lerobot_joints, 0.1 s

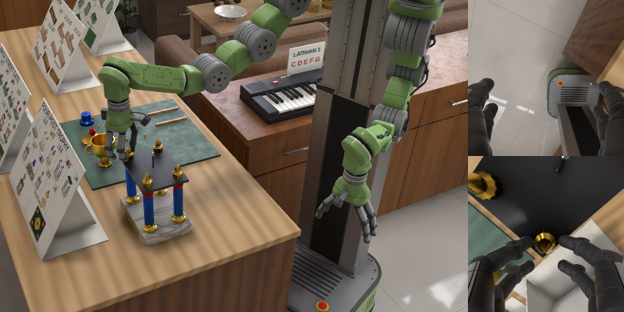R joints 16 41 15 56 122 145 82, 624 -358 974, 0 0 -100, 92 40 0, 32, tips 18 -24 147, 18 24 147, -18 23 146, -18 -24 147. L joints 10 -32 57 89 118 151 -163, 384 252 901, 0 0 -100, 0 -100 0, 126, tips 18 74 147, 18 -74 147, -18 -74 147, -18 74 147. Torso joints 757. Base. Camera 1532 731 1956, -65 -49 -58, -63 78 4
{"right_j1.pos": 16.4, "right_j2.pos": 40.7, "right_j3.pos": 14.6, "right_j4.pos": 55.9, "right_j5.pos": 122.2, "right_j6.pos": 144.9, "right_j7.pos": 82.1, "right_grip.pos": 25, "right_thumb_x.pos": 18.1, "right_thumb_y.pos": -23.9, "right_thumb_z.pos": 146.7, "right_index_x.pos": 18.4, "right_index_y.pos": 24.1, "right_index_z.pos": 146.5, "right_middle_x.pos": -18.4, "right_middle_y.pos": 23.4, "right_middle_z.pos": 146.4, "right_ring_x.pos": -18.4, "right_ring_y.pos": -23.8, "right_ring_z.pos": 146.6, "left_j1.pos": 10.2, "left_j2.pos": -32.4, "left_j3.pos": 56.9, "left_j4.pos": 89.2, "left_j5.pos": 117.7, "left_j6.pos": 150.6, "left_j7.pos": -162.5, "left_grip.pos": 100, "left_thumb_x.pos": 18.4, "left_thumb_y.pos": 74.0, "left_thumb_z.pos": 146.6, "left_index_x.pos": 18.4, "left_index_y.pos": -74.1, "left_index_z.pos": 146.5, "left_middle_x.pos": -18.4, "left_middle_y.pos": -74.1, "left_middle_z.pos": 146.5, "left_ring_x.pos": -18.4, "left_ring_y.pos": 74.1, "left_ring_z.pos": 146.5, "t1.pos": 757.2, "forward.pos": 0.0, "left.pos": 0.0, "turn_left.pos": 0.0}

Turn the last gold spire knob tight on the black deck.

{"right_j1.pos": 15.7, "right_j2.pos": 40.8, "right_j3.pos": 17.2, "right_j4.pos": 51.9, "right_j5.pos": 124.6, "right_j6.pos": 141.9, "right_j7.pos": 56.3, "right_grip.pos": 25, "right_thumb_x.pos": 18.1, "right_thumb_y.pos": -23.8, "right_thumb_z.pos": 146.6, "right_index_x.pos": 18.4, "right_index_y.pos": 23.8, "right_index_z.pos": 146.5, "right_middle_x.pos": -18.4, "right_middle_y.pos": 23.6, "right_middle_z.pos": 146.5, "right_ring_x.pos": -18.4, "right_ring_y.pos": -23.5, "right_ring_z.pos": 146.6, "left_j1.pos": 10.2, "left_j2.pos": -32.4, "left_j3.pos": 56.9, "left_j4.pos": 89.2, "left_j5.pos": 117.7, "left_j6.pos": 150.6, "left_j7.pos": -162.5, "left_grip.pos": 100, "left_thumb_x.pos": 18.4, "left_thumb_y.pos": 74.0, "left_thumb_z.pos": 146.6, "left_index_x.pos": 18.4, "left_index_y.pos": -74.1, "left_index_z.pos": 146.5, "left_middle_x.pos": -18.4, "left_middle_y.pos": -74.1, "left_middle_z.pos": 146.5, "left_ring_x.pos": -18.4, "left_ring_y.pos": 74.1, "left_ring_z.pos": 146.5, "t1.pos": 757.2, "forward.pos": 0.0, "left.pos": 0.0, "turn_left.pos": 0.0}
